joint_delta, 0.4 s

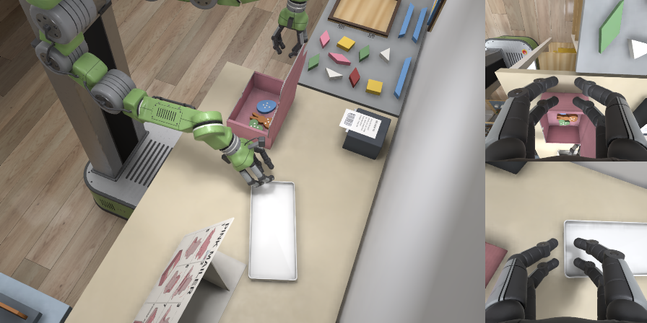R joints 5 -23 71 56 35 -77 82, 626 -189 57, 63 16 -76, 36 -93 10, 23, tips 19 -20 147, 18 20 147, -18 20 147, -18 -20 146. L joints 15 -4 78 38 78 -153 -124, 523 260 111, 0 -21 -98, 100 2 0, 24, tips 18 20 146, 18 -20 147, -18 -20 147, -18 19 147. Torso joints 668. Base. Camera 801 -836 1179, -19 50 -85, 92 39 2

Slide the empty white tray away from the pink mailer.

R498502495498497506498501i500500500m500500500 L500500500500500500500501t500500500i500500500m500499500r500500500 B500500500
